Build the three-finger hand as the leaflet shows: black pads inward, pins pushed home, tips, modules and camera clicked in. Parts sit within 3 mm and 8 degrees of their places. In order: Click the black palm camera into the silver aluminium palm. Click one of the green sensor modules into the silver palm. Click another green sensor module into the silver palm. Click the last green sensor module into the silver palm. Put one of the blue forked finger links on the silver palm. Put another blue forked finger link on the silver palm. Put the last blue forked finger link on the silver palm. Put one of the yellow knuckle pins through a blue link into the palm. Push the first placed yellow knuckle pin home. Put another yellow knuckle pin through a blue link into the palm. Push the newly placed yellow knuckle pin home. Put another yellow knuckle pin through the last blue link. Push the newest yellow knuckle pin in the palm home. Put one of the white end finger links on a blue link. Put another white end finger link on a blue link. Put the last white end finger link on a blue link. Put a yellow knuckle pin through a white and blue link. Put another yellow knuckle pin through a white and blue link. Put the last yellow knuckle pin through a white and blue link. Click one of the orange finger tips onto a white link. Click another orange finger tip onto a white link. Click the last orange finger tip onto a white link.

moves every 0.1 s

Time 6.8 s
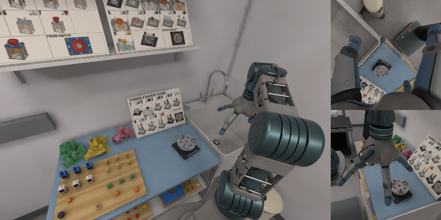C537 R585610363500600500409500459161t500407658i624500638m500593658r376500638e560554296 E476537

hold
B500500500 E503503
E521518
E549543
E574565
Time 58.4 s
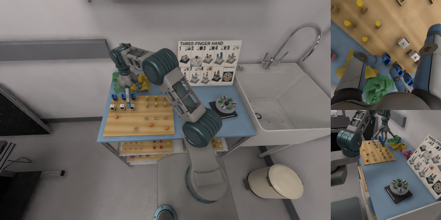C557 R446660388500600500400500496035t500473657i624500638m500527658r376500638e496574340 E498557

hold
hold
R500507500
R500514500499500500500
R501516500
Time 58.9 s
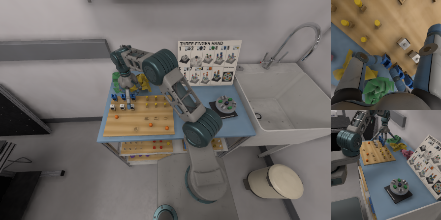C557 R446664388500600500400500496035t500473657i624500638m500527658r376500638e495575341 E498557

R501513500
R501508499
hold
hold
hold
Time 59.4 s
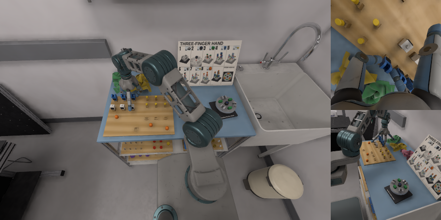C557 R446667388500600499400500496035t500473657i624500638m500527658r376500638e495576342 E498557

Rt500504500m500494499
hold
Rt500504500
Rt500502499m500496499
Rt500510495i498500502m500484492r502500502
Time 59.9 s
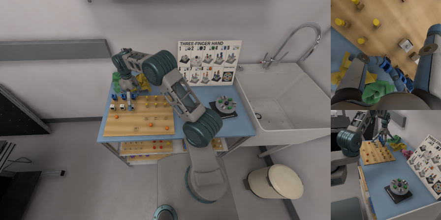C557 R446667388500600499400500496026t500477657i624500638m500522657r376500638e495576342 E498557

Rt500519490i495500505m500472483r505500505
Rt500522487i493500506m500467478r507500506
Rt500523487i493500506m500466477r507500506
R499495500t500523487i493500506m500465476r507500506
R499486500t500523487i493500505m500464475r507500505
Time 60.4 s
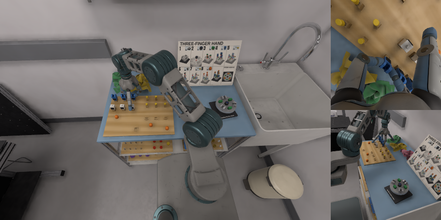C557 R446667388500600499400500496021t500480655i616500645m500520656r384500645e495576341 E498557

R505479500i494500505m500463474r507500505
R513477500i495500503
R528478500i494500504r506500504
R543480500501499500500
R554482500i495500503r505500503
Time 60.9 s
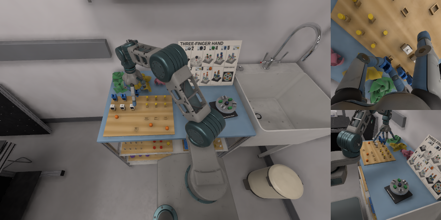C557 R457656388500600501400500496021t500480655i608500651m500520656r392500651e505568338 E498557

R559485499501499499500
R559487499500498499500
R559489499500498499500i498500501r502500501
R560490500500498498500
R561491499500498498500i498500501r502500501
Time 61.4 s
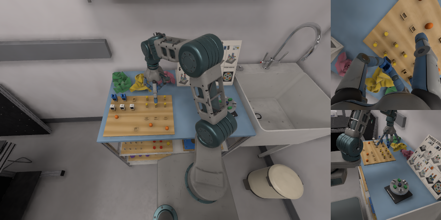C557 R488649388501600502400501493021t500480655i604500653m500520656r396500653e527558332 E498557

R560491499500498498500e538491487
R560492498500498498500i498500501r502500501e536493487
R561493498500497497500e533493487
R560493498500497496500
R560493498501498496500i498500501r502500501
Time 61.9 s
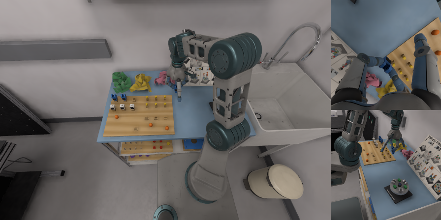C557 R520645387505600503401505488021t500480655i602500654m500520656r398500654e545553324 E498557

R560494497501498496500
R560495497501498495500
R560495496501498495500
R560496495500497495500
R560496495500497494500
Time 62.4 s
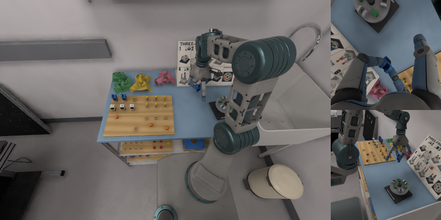C557 R552642385512599505402512483021t500480655i600500655m500520656r399500655e558551316 E498557

R559498495500498494500
R559498494499498495500
R556500493499498496500
R551501493499499497500
R541504493499499497500
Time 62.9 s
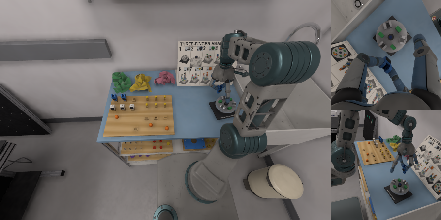C557 R582642382519598505404519479021t500480655i600500655m500520656r400500655e567551313 E498557

R530506495
R519510497
R509513499
R503511500
R500505500
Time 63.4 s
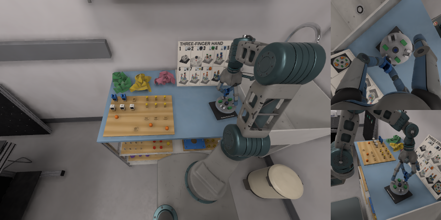C557 R591647380520598504405521479021t500480655i600500655m500520656r400500655e570551314 E498557

hold
hold
hold
hold
R499501500500499497500
R498502501500498495500
